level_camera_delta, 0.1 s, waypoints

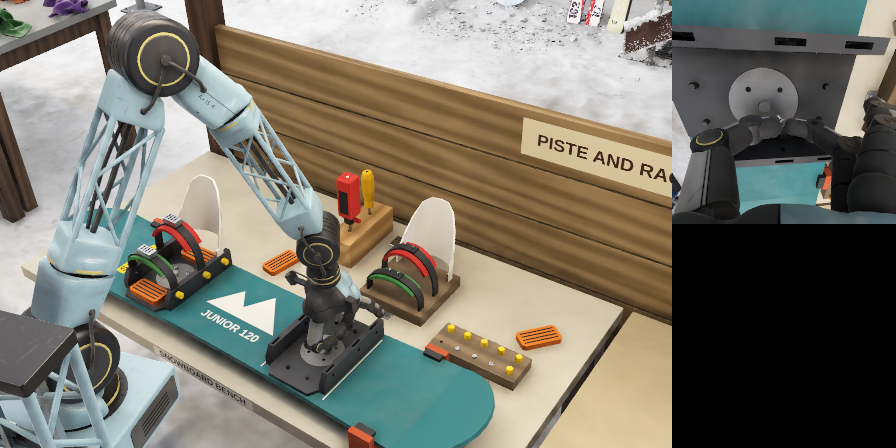R -69 1160 1221, 6 99 8, 62 -10 78, 3, tips 0 -15 157, 30 109 169, 0 11 160, -30 109 169. Base. Camera 1239, -4 58 81, 100 6 0

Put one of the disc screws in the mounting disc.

R500504500500502500498t500501500i500501499m500497498r500500500 B500500500
